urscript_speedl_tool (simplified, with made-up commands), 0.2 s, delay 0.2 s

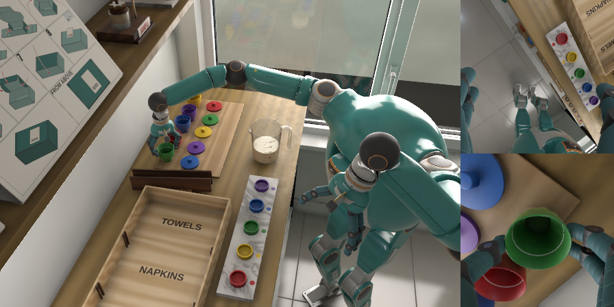R -286 1105 1246, -3 100 7, -92 0 -40, 60, tips 0 -39 146, 12 38 146, -12 38 147. L 192 759 596, -28 96 6, -63 -23 74, 126, tips 0 75 145, 12 -74 147, -12 -74 147. Base. Camera 1170, -2 67 74, 100 3 0

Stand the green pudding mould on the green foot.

right: speedl(in_tool([0.005, -0.003, -0.133, 0.00, 0.00, 0.00]), a=5)
right: rq_move(167)
right: set_thumb([0.000, 0.041, -0.007])
right: set_index([0.000, -0.026, -0.004])
right: set_middle([0.000, -0.025, -0.004])
left: speedl(in_tool([0.000, 0.000, 0.000, 0.00, 0.00, 0.00]), a=5)
left: rq_move(0)
left: set_thumb([0.000, 0.000, 0.000])
left: set_index([0.000, 0.000, 0.000])
left: set_middle([0.000, 0.000, 0.000])
set_base([0.000, 0.000, 0.00])
